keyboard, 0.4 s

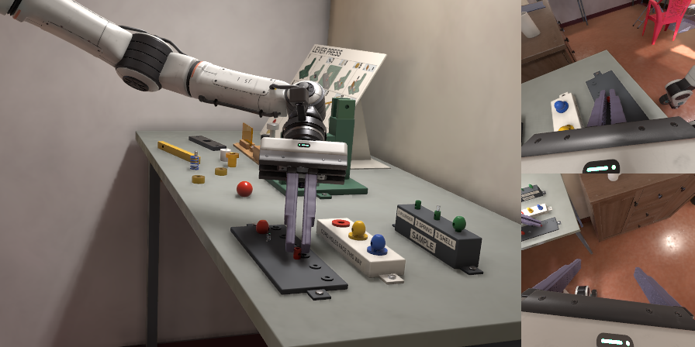R -236 6 432, 43 90 -4, -18 4 -98, 128. L 68 292 822, -5 63 -78, -100 0 6, 9. Base. Camera 325, 1 24 97, 100 -6 0

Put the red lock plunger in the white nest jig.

L> d2 r9 w3 q2 x3
